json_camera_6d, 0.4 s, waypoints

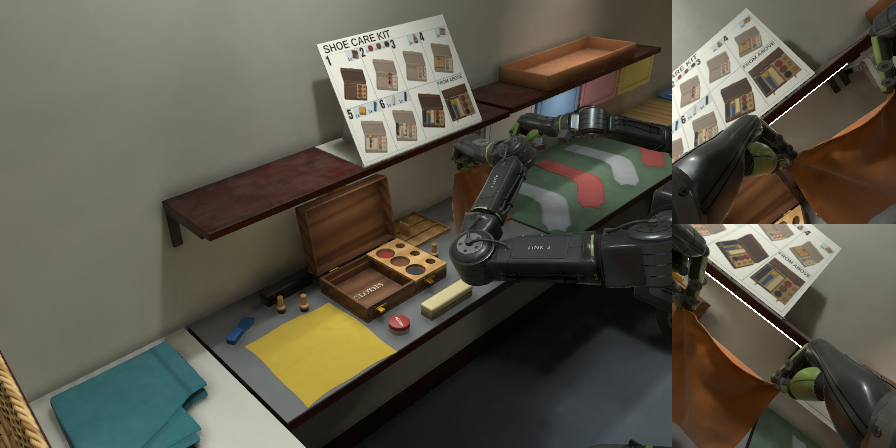R 484 -213 1666, -40 57 72, -66 -72 20, 0, tips 17 44 125, 26 47 125, 5 43 123, -10 43 56, -22 42 51. L 328 -149 1558, -22 49 84, 45 82 -36, 0, tips 15 -44 125, 26 -47 125, 6 -49 126, -10 -43 56, -22 -42 51. Base. Camera 913, -6 -87 -48
{"right": {"position": [0.484, -0.213, 1.666], "rotation": [-0.638, 0.392, -0.662, -0.658, -0.725, 0.205], "gripper": 0.000, "thumb": [0.017, 0.044, 0.125], "index": [0.026, 0.047, 0.125], "middle": [0.005, 0.043, 0.123], "ring": [-0.010, 0.043, 0.056], "little": [-0.022, 0.042, 0.051]}, "left": {"position": [0.328, -0.149, 1.558], "rotation": [0.866, -0.299, 0.400, 0.448, 0.819, -0.359], "gripper": 0.000, "thumb": [0.015, -0.044, 0.125], "index": [0.026, -0.047, 0.125], "middle": [0.006, -0.049, 0.126], "ring": [-0.010, -0.043, 0.056], "little": [-0.022, -0.042, 0.051]}, "base": [0.000, 0.000, 0.000]}

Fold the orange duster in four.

{"right": {"position": [0.483, -0.216, 1.666], "rotation": [-0.631, 0.411, -0.658, -0.669, -0.718, 0.193], "gripper": 0.000, "thumb": [0.018, 0.069, 0.114], "index": [0.019, 0.035, 0.119], "middle": [0.005, 0.035, 0.118], "ring": [-0.010, 0.043, 0.055], "little": [-0.021, 0.042, 0.051]}, "left": {"position": [0.327, -0.149, 1.560], "rotation": [0.866, -0.299, 0.401, 0.448, 0.819, -0.358], "gripper": 0.000, "thumb": [0.018, -0.071, 0.113], "index": [0.020, -0.037, 0.120], "middle": [0.005, -0.036, 0.119], "ring": [-0.011, -0.044, 0.055], "little": [-0.021, -0.041, 0.052]}, "base": [0.000, 0.000, 0.000]}
